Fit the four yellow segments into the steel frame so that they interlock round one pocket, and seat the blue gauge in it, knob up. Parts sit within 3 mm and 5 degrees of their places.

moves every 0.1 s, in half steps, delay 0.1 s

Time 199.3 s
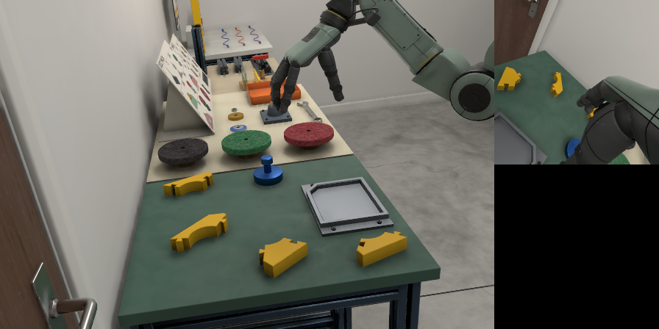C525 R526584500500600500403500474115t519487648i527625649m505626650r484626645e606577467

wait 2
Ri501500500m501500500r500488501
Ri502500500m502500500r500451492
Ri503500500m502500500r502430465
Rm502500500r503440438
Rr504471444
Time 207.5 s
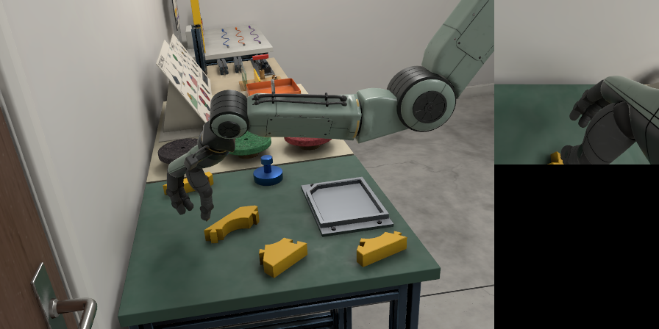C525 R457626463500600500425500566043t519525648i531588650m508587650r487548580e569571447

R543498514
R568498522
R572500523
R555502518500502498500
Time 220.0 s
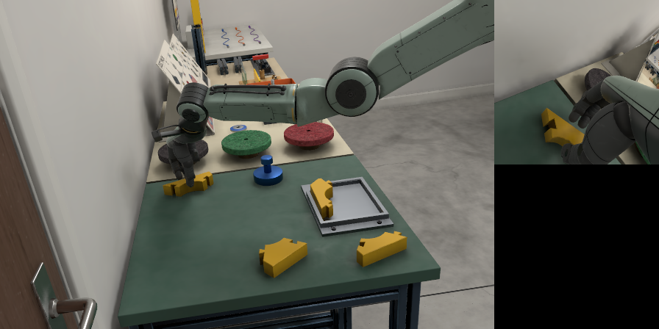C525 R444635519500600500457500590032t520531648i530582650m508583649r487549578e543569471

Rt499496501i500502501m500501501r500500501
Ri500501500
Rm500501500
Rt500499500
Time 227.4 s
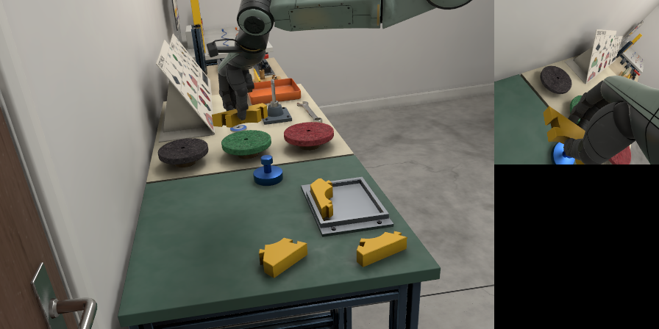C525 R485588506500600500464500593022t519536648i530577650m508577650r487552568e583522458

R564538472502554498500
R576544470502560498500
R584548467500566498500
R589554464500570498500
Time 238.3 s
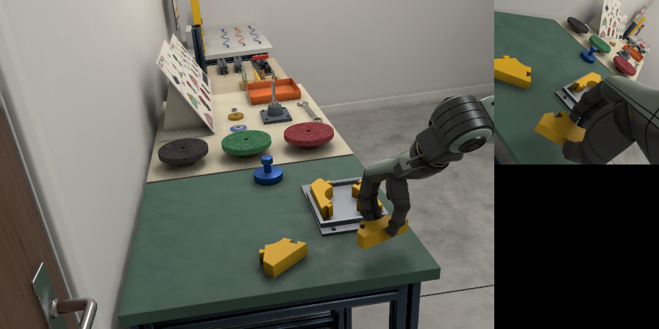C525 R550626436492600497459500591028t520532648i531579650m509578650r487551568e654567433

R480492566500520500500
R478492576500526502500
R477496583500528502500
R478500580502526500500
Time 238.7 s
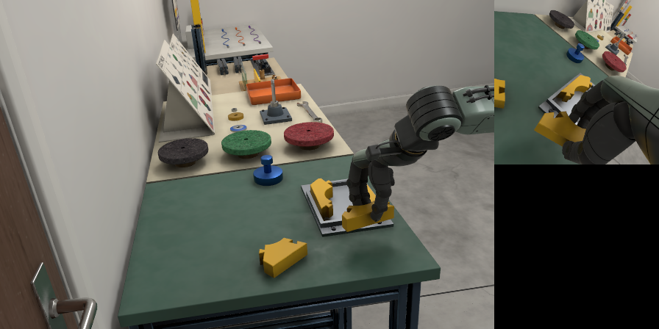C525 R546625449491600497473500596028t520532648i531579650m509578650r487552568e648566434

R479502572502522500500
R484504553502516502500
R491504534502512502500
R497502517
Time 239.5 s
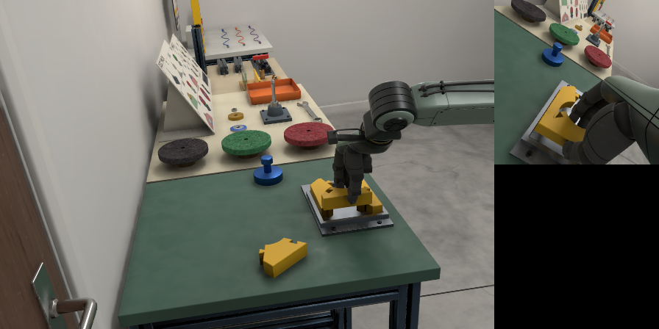C525 R540626467491600500491499600028t519532648i531579650m509578650r487552568e638564436

R500504498
R502506500498500500500
R500506500
R500508500
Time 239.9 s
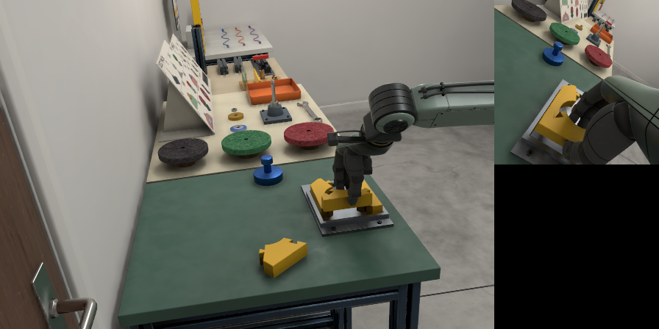C525 R540627466491600499491500600028t519532648i531579650m509578650r487552568e639564436

R500512500
R500516500
R500520500
R500518500
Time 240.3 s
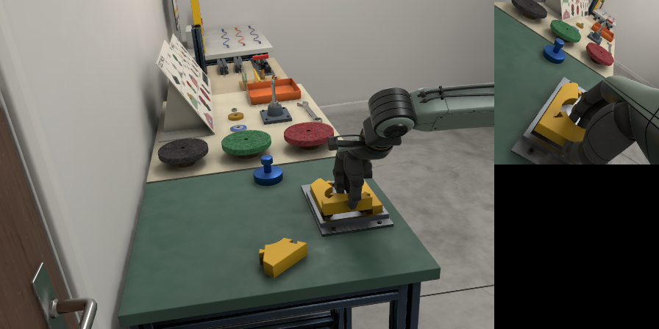C525 R540630466491600499492500600028t520532648i531579650m509578650r487552568e638564436

R502518500t503524493
R500516500
R500512500
R500506500
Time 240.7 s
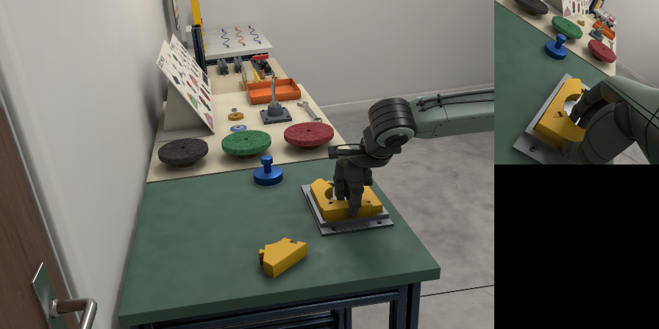C525 R540634466491600499491500600028t520532648i531579650m509578650r487552568e638564436

hold
hold
R500500500t502519495i499491498m499491497
R500502500t501506499i500497499m500497499
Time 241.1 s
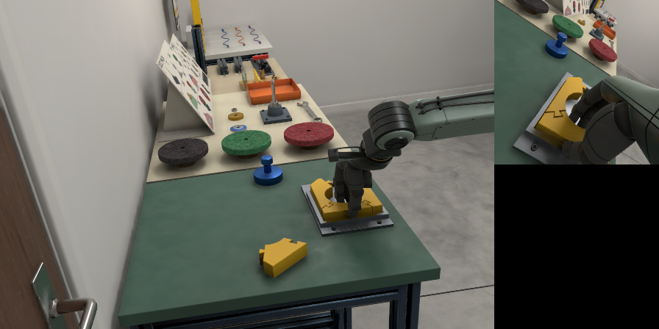C525 R540635466490600499491500600028t520532648i531579650m509578650r487552568e638564436

Rt500499500i500501500m500501500
R500498500
R500486500502498500500t500499500i500501500m500501500
R496472501502494500500i500501500m500501500
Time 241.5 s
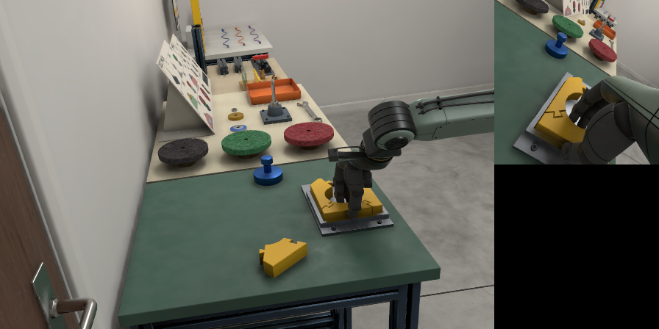C525 R540634466490600499491500600032t520530649i531581650m509580650r487552568e638564436

R482464491502486500500t500498500i500503500m500503500
R468466479502476500500t500494500i500507500m500508500r500499503
R450474467502470500500t500491500i500510500m500511500r500499506
R437482457502468500500t500489500i500511500m499512500r500499506
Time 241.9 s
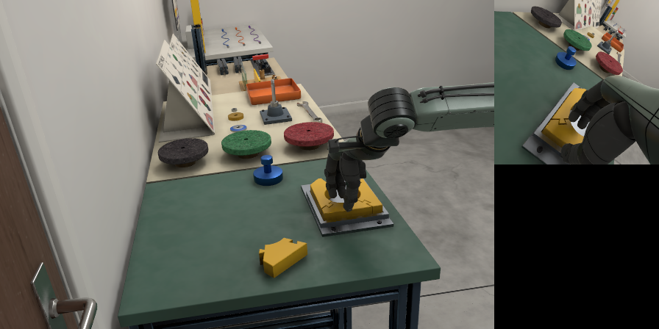C525 R534626462491600500475498597044t520525649i531587650m509587650r487551570e636564435

R427490451500466500500t500488500i500511500m499511500r500499507
R425494445498464500500t500489500i500510500m500511500r500499506
R428498444498466500500t500493500i500507500m500507500r500498505
R433502448498468500500
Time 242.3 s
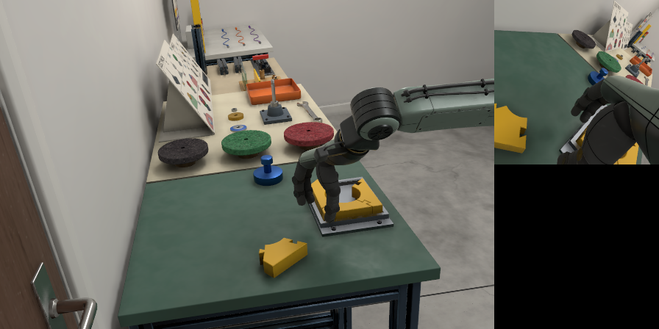C525 R518625450492600498450498587070t520512649i531600650m508601650r487549578e627560433

R442504452498472500500
R451504459498476500500
R465506469498482500500
R479506481498488500500
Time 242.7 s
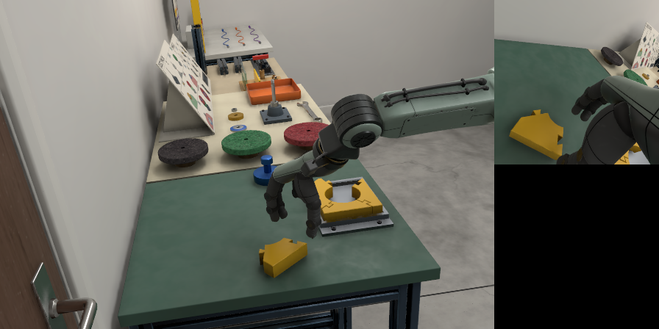C525 R507626441494600496435499576071t520511649i531601650m508601650r487548579e618556431

R493504491
R498500498
hold
hold
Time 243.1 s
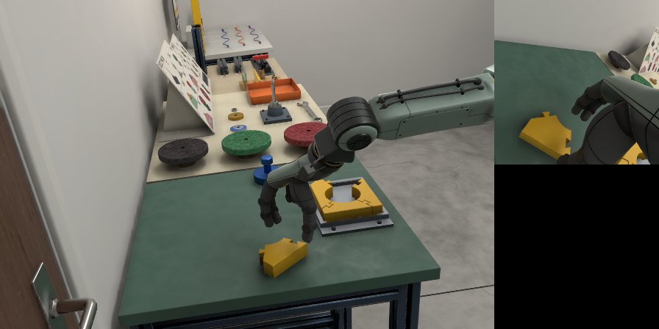C525 R506627440494600495433500575071t520511649i531601650m508601650r487548579e617556431

R495510495t500506500i500496500m500496500
R490520489i500495500m500495500
R488524490i500495500m500495500
R491524493t500504500i500498500m500498499
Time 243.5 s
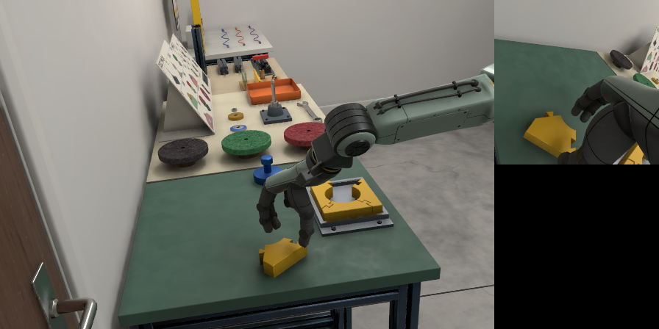C525 R504630438494600495433500575062t520516649i531597650m508597650r487548579e614554430

R495526497t500511499i499496500m500496499r500501497
R500526500t499500500i500499500m500499500r500500501
R502522500t500498500r500500501
R500514500
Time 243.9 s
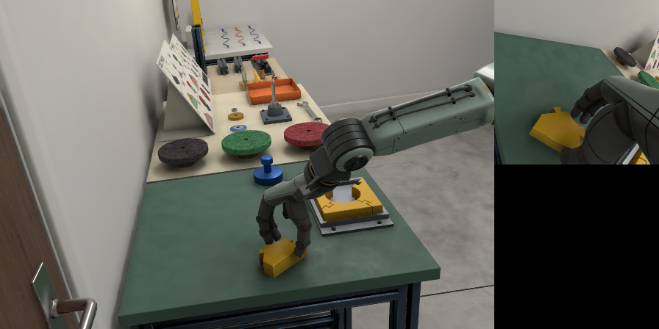C525 R503635437494600495433500575054t519521648i531594650m508595650r487548579e612553430

R500508500
hold
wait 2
Rt500503500i500497500m500496500
Rt500505500i500495500m500495500
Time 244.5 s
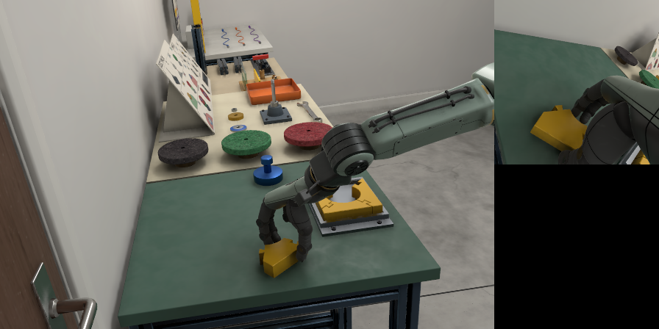C525 R503637437494600495433500575058t520518648i531595650m508595650r487548580e612552430

Ri500495500m500495500
Rt500504500i500495500m500495500
Rt500504500i500501500m500495500
Rt500499500m500495500
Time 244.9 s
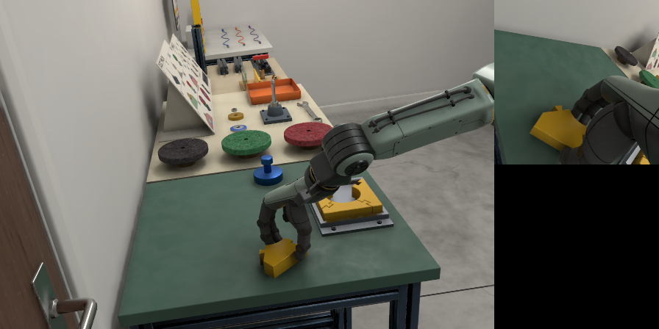C525 R503637437494600495434500575048t520522649i531590650m508588650r487548580e612552430

R500496500m500495500
R500488500t500508499i499494500m500496499r500500499
R500476500t501520497i499489499m500494498r500500496
R500464500t502528494i499486498m500491496
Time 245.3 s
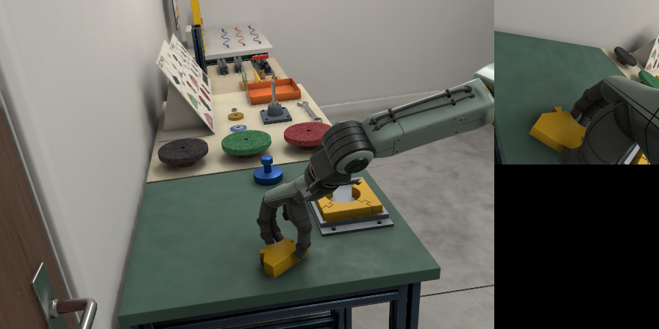C525 R503635437493600495433500575046t520522649i530590650m508585650r487548579e612553430

R500460500m499489496r500500496
R500462500t503526494i499486497m499487496r500500497
R500472500r500500497
Rr500500497
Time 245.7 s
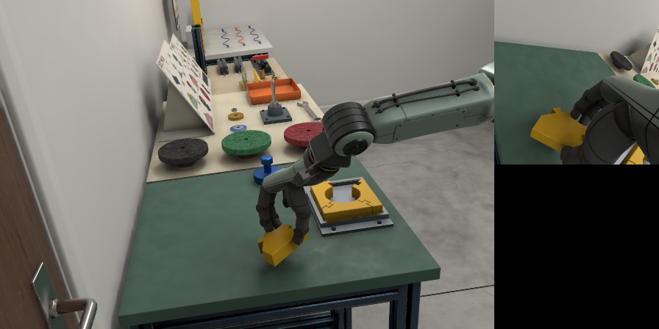C525 R503626437493600495434500575044t519524649i530589650m508585650r487549574e615554430

Rr500501497
hold
R500498500r500501497
B503500500
B514500500
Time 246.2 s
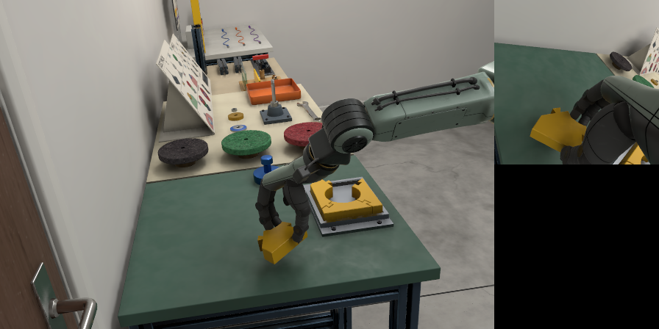C525 R503626437494600495433500575044t519524649i530589650m508585650r487550570e615554430

Rr500501498 B528500500
R492504503 B539500500
B546500499
B547500499
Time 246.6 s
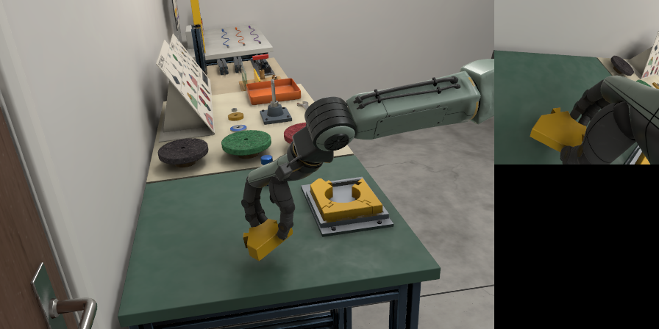C525 R494626440493600495433499575044t519524649i530589650m508585650r487551568e605554433

B542500500
B532500500
B519500500
hold
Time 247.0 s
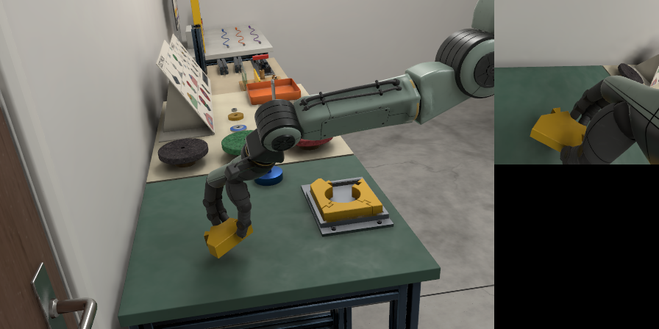C525 R474627447494600495434500575044t519524649i530589650m508585650r487551567e586554440

hold
hold
hold
hold
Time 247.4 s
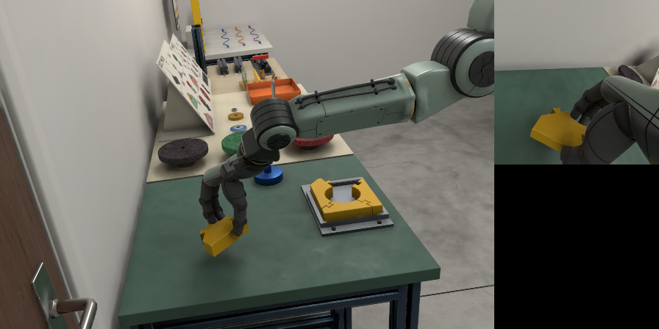C525 R475626447493600495434500575044t519524649i530589650m508585650r487551567e586554440

R503498504500494500500
R509492509498486500500
R521484515498474502500
R530480522498464502500
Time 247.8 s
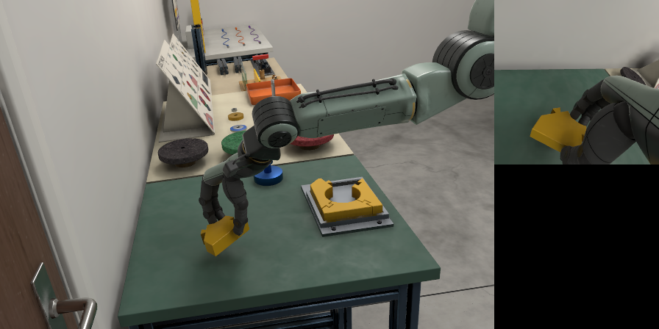C525 R475625448494600494428500569044t519524649i530589650m508585650r487551567e591557442

R533480527498458502500
R533482529498456502500
R533484529498456502500
R537484531498456500500
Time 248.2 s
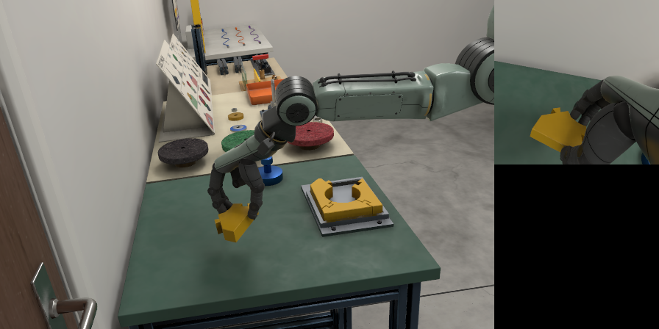C525 R482621453495599492412499547044t519524649i530589650m508585650r487551567e600561446

R537484531498456500500
R538484532496456501500
R542488534496454499500
R542488536498454500500
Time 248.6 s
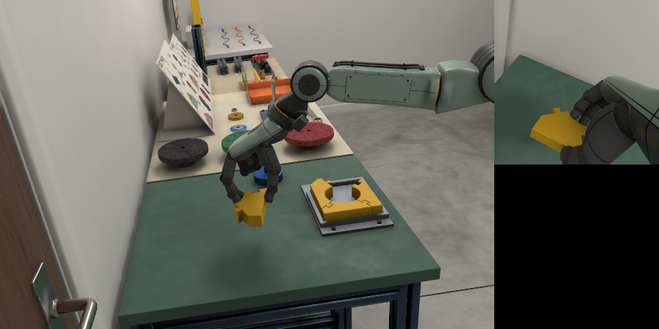C525 R490618460497599489401499514044t519524649i530589650m508585650r487551567e607563451

R544490537498452500500
R549492539496448499500
R553494542496446499500
R558498547495442497500
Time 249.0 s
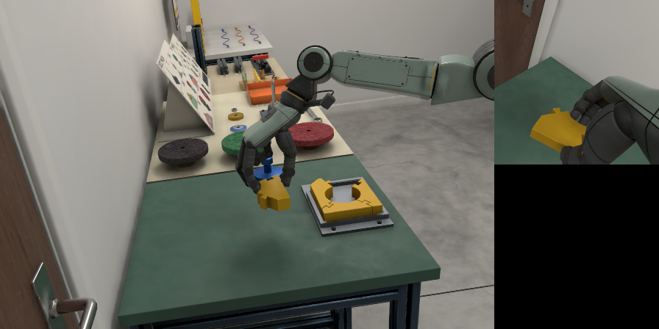C525 R500616468501599487403498477044t519524649i530589650m508585650r487551567e608563456

R563502551497436496500
R565506552497432496500
R567510552497430494500
R567514550497430494500
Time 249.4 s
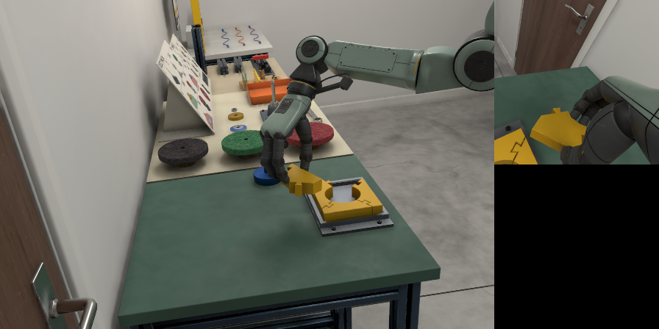C525 R513616479507599488424497435044t519524649i530589650m508585650r487551567e603560465

R564518545497430492500
R559522539499432492500
R552522536499436494500
R547522529499442494500
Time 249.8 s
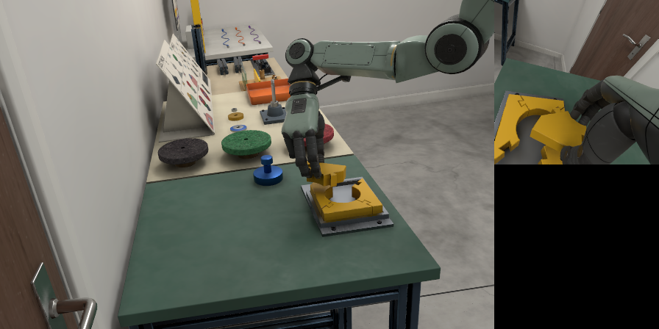C525 R529621491515599493473497404044t519524649i530589650m508585650r487551567e592552477

R540520522501452494500
R533514515501464494500
R527506506501474494500
R517502503501486496500
